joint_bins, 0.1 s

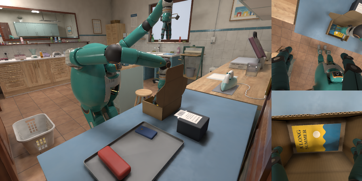R joints 104 31 -95 69 106 -74 -18, 539 -35 66, 1 0 -100, 27 96 0, 126, tips 0 -95 132, 12 95 133, -12 94 134. L joints 132 57 -83 66 -60 116 -47, 466 198 448, 0 0 -100, 0 -100 0, 126, tips 0 75 145, 12 -74 147, -12 -74 147. Torso joints 480. Base. Camera 769 -810 447, -45 82 -36, 88 47 -2

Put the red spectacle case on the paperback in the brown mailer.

131 130 129 129 130 125 128 255 128 128 128 128 128 128 128 128 128 128 128 128 128 128 128 128 255 128 128 128 128 128 128 128 128 128 128 128 128 128
